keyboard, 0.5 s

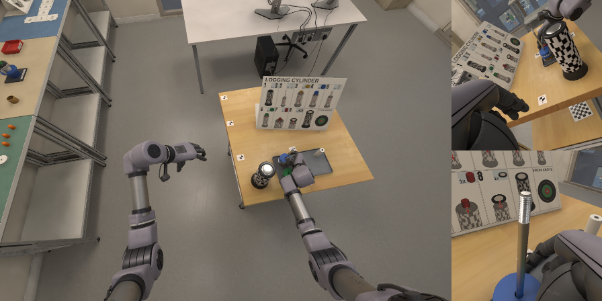R 323 873 341, -36 87 35, 77 6 64, 43, tips 15 7 124, 24 85 126, 5 44 71, -11 41 63, -27 38 58. L -145 698 253, 0 100 0, -87 0 -49, 96, tips 15 12 123, 26 -105 124, 5 -106 125, -16 -106 122, -40 -102 103. Base. Head -11 66. Camera 1802, 0 91 41, 100 0 0

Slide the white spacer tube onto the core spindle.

R> d18 r18 s13 e1 x7 thumb 0 5 0 index -1 -7 0 ring 0 -1 1 little 0 1 1
